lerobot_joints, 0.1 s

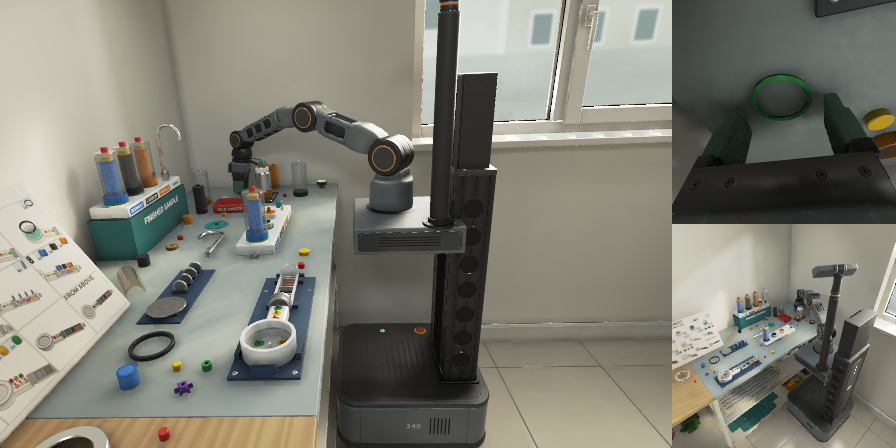R joints 29 63 49 5 61 -32, 630 -299 23, 14 1 -99, -3 100 0, 77. Torso joints 444. Base. Camera 166 1244 427, 5 -94 -35, -100 -4 -4
{"j1.pos": 28.9, "j2.pos": 62.6, "j3.pos": 49.1, "j4.pos": 4.8, "j5.pos": 61.3, "j6.pos": -32.4, "grip.pos": 82, "t1.pos": 443.7, "forward.pos": 0.0, "left.pos": 0.0, "turn_left.pos": 0.0}

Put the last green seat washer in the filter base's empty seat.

{"j1.pos": 28.9, "j2.pos": 63.6, "j3.pos": 48.9, "j4.pos": 4.9, "j5.pos": 60.5, "j6.pos": -32.4, "grip.pos": 82, "t1.pos": 443.8, "forward.pos": 0.0, "left.pos": 0.0, "turn_left.pos": 0.0}
